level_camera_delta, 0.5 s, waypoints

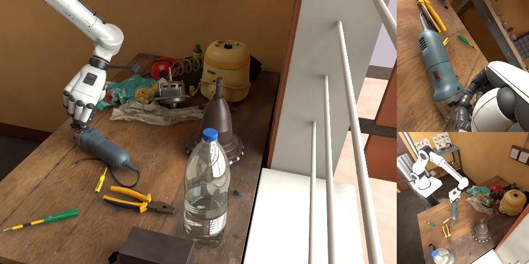R -356 685 1033, -29 96 3, -17 -2 -98, 0, tips 24 55 155, 27 77 157, 9 61 101, -14 57 90, -30 56 81. Base. Camera 1511, 2 56 83, 100 -3 0

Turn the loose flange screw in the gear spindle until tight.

R500500500501532500500t501506497i501495497m500500491r499501492l500502494 B500500500
